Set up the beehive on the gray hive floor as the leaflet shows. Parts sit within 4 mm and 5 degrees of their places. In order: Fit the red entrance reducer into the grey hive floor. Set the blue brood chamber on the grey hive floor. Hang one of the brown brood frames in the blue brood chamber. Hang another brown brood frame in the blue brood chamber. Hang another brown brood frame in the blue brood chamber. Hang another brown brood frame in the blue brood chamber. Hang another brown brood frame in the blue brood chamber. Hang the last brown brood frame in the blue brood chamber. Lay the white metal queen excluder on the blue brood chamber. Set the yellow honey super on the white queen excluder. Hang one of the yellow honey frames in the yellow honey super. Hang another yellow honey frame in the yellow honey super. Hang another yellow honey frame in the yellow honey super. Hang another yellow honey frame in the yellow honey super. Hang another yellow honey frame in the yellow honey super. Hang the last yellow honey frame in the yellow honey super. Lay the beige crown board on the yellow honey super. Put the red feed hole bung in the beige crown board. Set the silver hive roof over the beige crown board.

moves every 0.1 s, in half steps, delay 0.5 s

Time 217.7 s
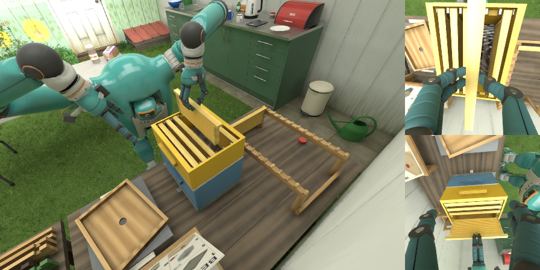C544 R437586358531593522443500582126t500425646i512574646m488574647e350560356 L489601396492600494581510557016t500516644i512484646m488484646e515543470

L508532498
L507552497
L503564499499500502500
L502572501
L500570500
L500556500
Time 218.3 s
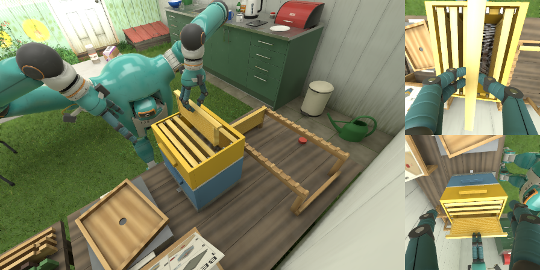C544 R436586358531593521443500582126t500425646i512574646m488574647e350560356 L489603395492600494581510557016t500516644i512484646m488484646e516544470

L500538500
L500518500
L500508500
hold
hold
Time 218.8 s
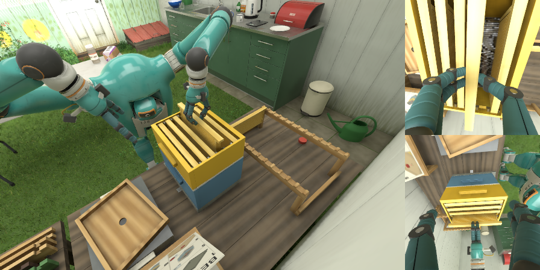C544 R437586358531593522443500582126t500425646i512574646m488574647e350560356 L490621395491599494581511557016t500516644i512484646m488484646e520550468

hold
L499506502
L499516502501498498500e494496494
L500520500
L498518499
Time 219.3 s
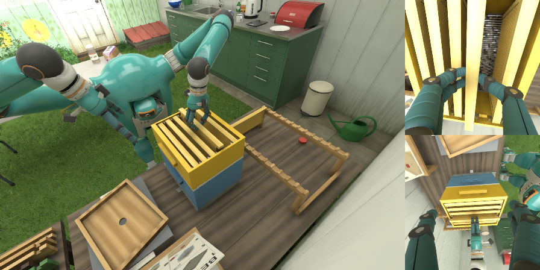C544 R436586358531593522443500582126t500425646i512574646m488574647e350560356 L490625395491599494581511557016t500516644i512484646m488484646e520551467

L499520502
L499518502499500497500t500478489i500519492m500519492
L500510500t500492497i500507498m500507498
L498502499t500501500i500499500m500499500
L498486499t500501500i500498500
L498470499
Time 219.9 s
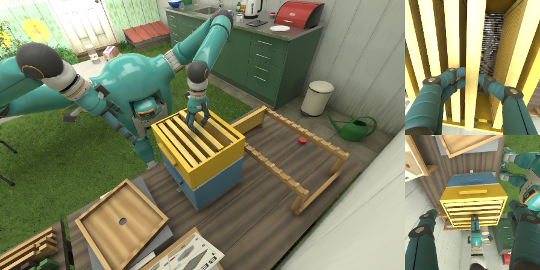C544 R436586358531593522443500582126t500425646i512574646m488574647e350560356 L490629395492600494581510558016t500516644i512484646m488484646e520551466

L498460499
L499464502m500499500
L502478501t500501500i500499500
Lt500502501i500499501
L500498500m500499501
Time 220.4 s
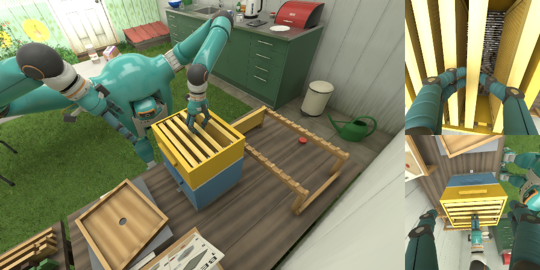C544 R437586358531593522443500582126t500425646i512574646m488574647e350560356 L490629395493600494581509558020t500519645i512482646m488482646e519550466

hold
hold
hold
L522496510500510500500t500503500i500497500m500497500
L545494523500520500500
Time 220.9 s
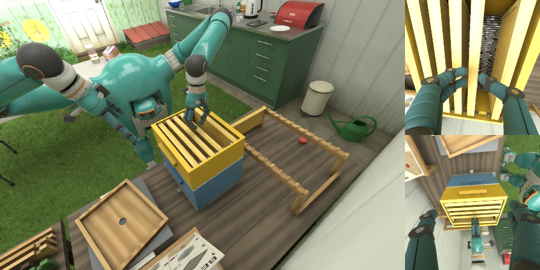C544 R437586358531593522443500582126t500425646i512574646m488574647e350560356 L490623395493600494581509558021t500519645i512481646m488482646e519549467

L564490533500530500500
L575488538501536498500
L581488540501538498500
L581488540501538498500e522516551
L580490542501538498500e518516548
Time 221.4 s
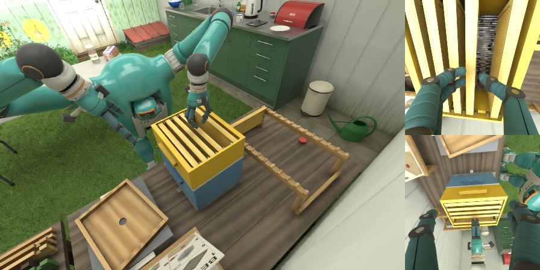C544 R436586358531593522443500582126t500425646i512574646m488574647e350560356 L494622398493600494585509552026t500522646i512479647m488479647e521550471

L576494544501540498500e518518546
L573504546501540498500e517522543
L568510546499538497500e514520543
L562522548499538497500
L556528549499540497500
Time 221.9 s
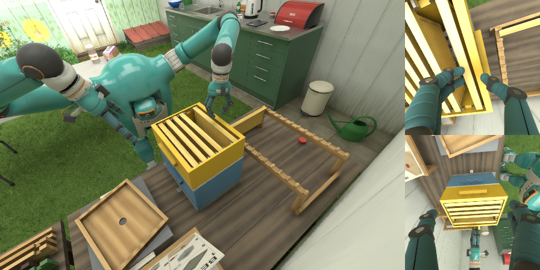C544 R436586358531593522443500582126t500425646i512574646m488574647e350560356 L515618409492600498598508520028t500523646i512478647m488478647e528556484

L551540553501540498500
L545546554501538498500
L542554557499538497500
L538560559499538497500
L536562558499538497500
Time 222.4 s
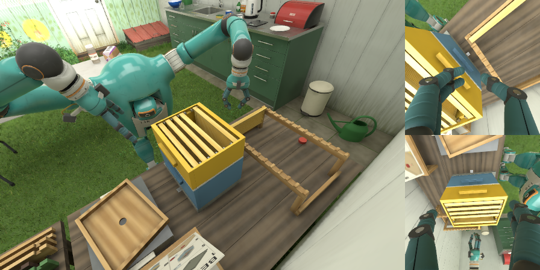C544 R436586358531593522443500582126t500425646i512574646m488574647e350559356 L533623422493600500598507484028t500523646i512478647m488478647e532562496

L536562558500538500500
L536562558500540500500
L536562558499540497500
L536560558499538497500
L534558554499534497500
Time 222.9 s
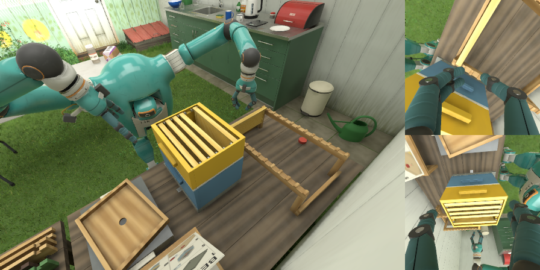C544 R436586358531593522443500582126t500425646i512574646m488574647e350560356 L544637438495600503587506450028t500523646i512478647m488478647e534570509

L525556538498526499500
L514548522500516500500
L508530510500508500500
L503512502
hold
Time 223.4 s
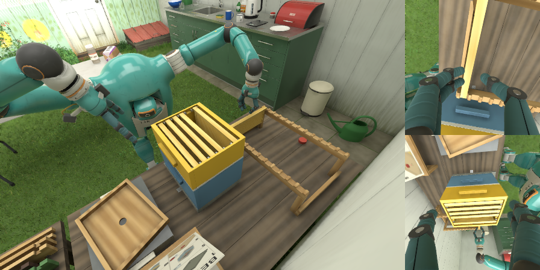C544 R436586358531593522443500582126t500425646i512574646m488574647e350559356 L554654453497600504564505423028t500523646i512478647m488478647e533576519

hold
hold
L498514499
L498528499
L500534500e504498483
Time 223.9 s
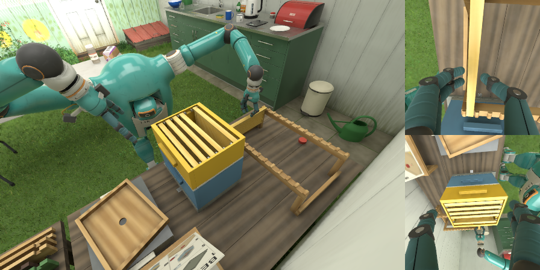C544 R436586358531593521443500582126t500425646i512574646m488574647e350559356 L556661457497600504558505418028t500523646i512478647m488478647e533577520

L500530500
L499522497
L500516500t500495500i500505500m500505500
Lm500506500
L499502502t500495500i500505500
Lt500499500i500501500m500501500
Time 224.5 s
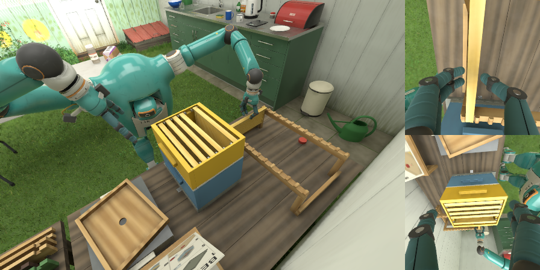C544 R437586358531593522443500582126t500425646i512574646m488574647e350560356 L556667456497600504558505418028t500523646i512478647m488478647e534577517

L499498502t500488495i500509496m500509496
L499492502t500476488i500518492m500518492
L500482500t500469482i500524488m500524488
L500476500i500523490
L498476499t500470483i500524489m500524489
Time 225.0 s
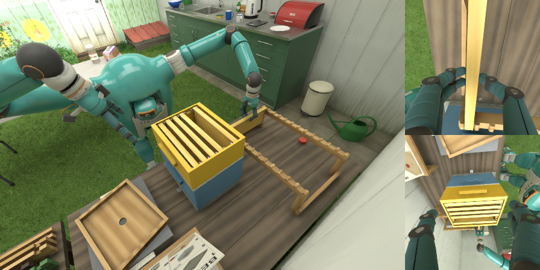C544 R436586358531593521443500582126t500425646i512574646m488574647e350560356 L555669456497600504558505418020t500519646i512482647m488482647e535578517

L500484500t500471484
hold
L500498500
hold
L500496500
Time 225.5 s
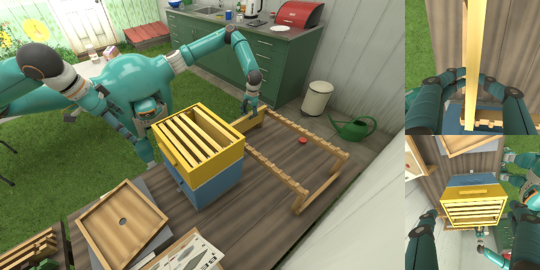C544 R436586358531593522443500582126t500425646i512574646m488574647e350560356 L555666457497600504558505418016t500516644i512484646m488484646e534577519

L502476497
L507452490
L510424485
L511408481
L505400474503494499500
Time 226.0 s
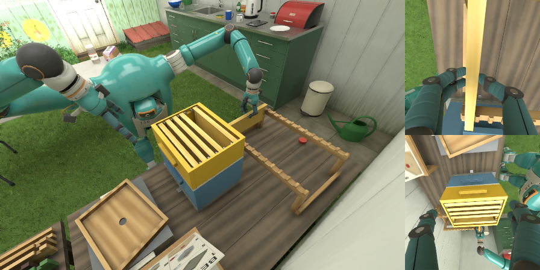C544 R436586358531593522443500582126t500425646i512574646m488574647e350560356 L555664457497600504558505418016t500516644i512484646m488484646e534577519

L499404468503486499500
L490420462500476500500
L478436457500468500500
L474446456500462500500e500474464
L472450455500462500500
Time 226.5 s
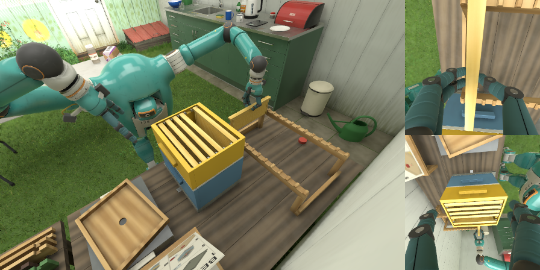C544 R437586358531593521443500582126t500425646i512574646m488574647e350560356 L557644452497600504559505420016t500516644i512484646m488484646e533574518

L474450456500464500500
L474450456502464501500
L474450456502462501500
L472450455500462500500
L472450455500462500500
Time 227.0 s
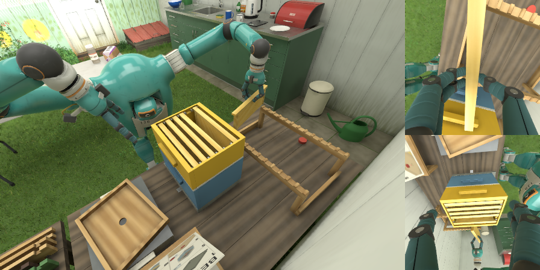C544 R437586358531593522443500582126t500425646i512574646m488574647e350560356 L552626441497600503580505440016t500516644i512484646m488484646e533568510

L474450456500464500500
L475452459500464500500
L476454460499466502500e486470464
L479464467500472500500
L482470473500478500500
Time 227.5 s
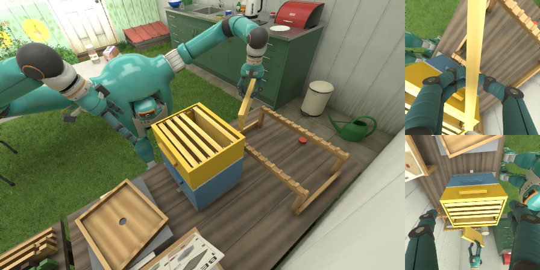C544 R437586358531593521443500582126t500425646i512574646m488574647e350560356 L545613429496600503596505472016t500516644i512484646m488484646e532562499

L481476475500478500500
L475472473500474500500
L462476470500468500500
L451482469500464500500
L440488474500464500500
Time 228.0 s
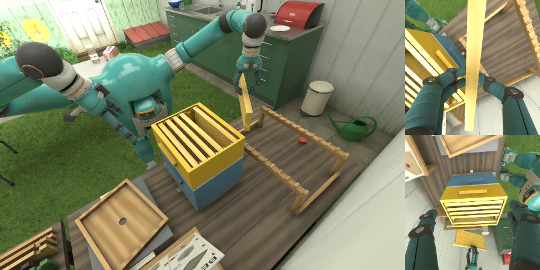C544 R436586358531593522443500582126t500425646i512574646m488574647e350559356 L539602419495600501600505500016t500516644i512484646m488484646e529556490

L435494478500464500500
L432500479499462502500
L429500477499462502500e479476484
L417500473500468500500
L407500469500476500500
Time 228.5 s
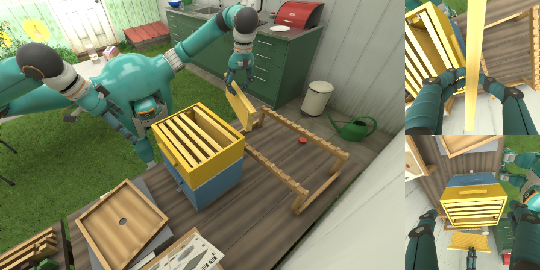C544 R436586358531593522443500582126t500425646i512574646m488574647e350559356 L528597411495600500596504529016t500516644i512484646m488484646e525551484

L417502473502486501500
L434506480
L460518488
L480526494499500502500
L494520498
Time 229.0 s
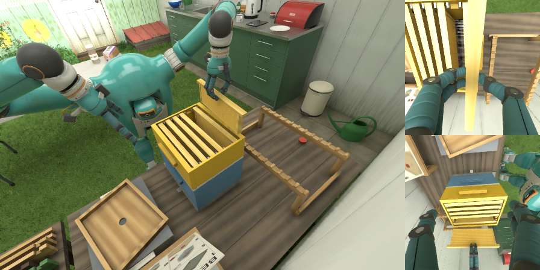C544 R436586358531593522443500582126t500425646i512574646m488574647e350559356 L507597404496600498583504556016t500516644i512484646m488484646e520545478

L498506499
hold
hold
L500500500
hold
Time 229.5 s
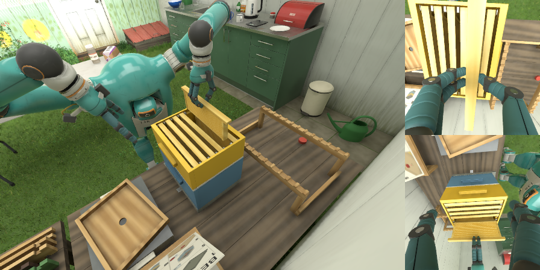C544 R437586358531593522443500582126t500425646i512574646m488574647e350559356 L497601401496600498581505558016t500516644i512484646m488484646e518544474

L500502500
L502516501498500499500
L504532501497500498500
L504552501
L503566499e509514497
L500572500e510516492
L500568500e511518491
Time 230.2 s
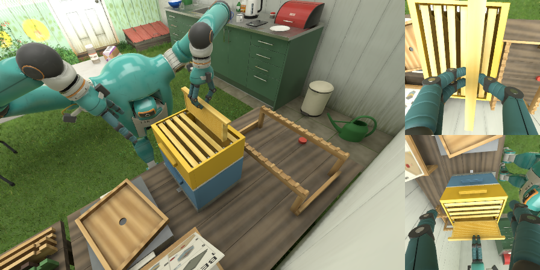C544 R436586358531593522443500582126t500425646i512574646m488574647e350559356 L497603400496600498581505558016t500516644i512484646m488484646e518545474

L500554500e508514491
L500540500
L500520500
hold
hold
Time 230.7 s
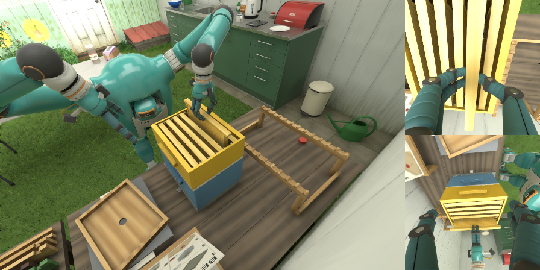C544 R436585358531593521443500582126t500425646i512574646m488574647e350559356 L497620400496600497581505558016t500516644i512484646m488484646e521549473

L500500500
L500500500
hold
hold
L499506502
L499514502
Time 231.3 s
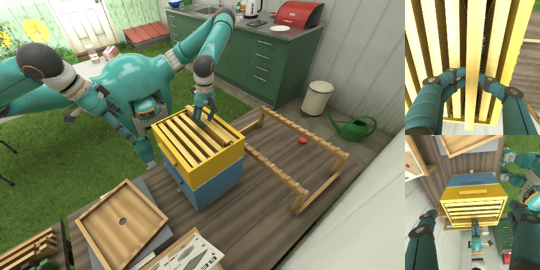C544 R437586358531593522443500582126t500425646i512574646m488574647e350559356 L497625400496600497581505558016t500516644i512484646m488484646e522551471

L499518502
L500516500t500478489i500519492m500519492
L500510500t500492497i500507498m500507498
L500500500t500501500i500499500m500499500
L500486500t500501500i500499500m500499500
L500472500
L500468500
